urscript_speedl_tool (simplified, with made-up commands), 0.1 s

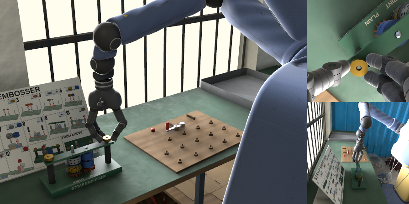R -162 627 1158, 0 100 -1, -99 0 13, 23, tips 0 -24 177, 15 22 178, -15 21 178. Camera 1581, 0 40 92, 100 0 0

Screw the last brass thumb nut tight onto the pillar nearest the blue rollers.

speedl(in_tool([-0.005, -0.002, 0.000, 0.01, 0.00, -1.81]), a=5)
rq_move(202)
set_thumb([0.000, -0.014, 0.000])
set_index([0.000, 0.000, 0.000])
set_middle([0.000, 0.011, 0.000])
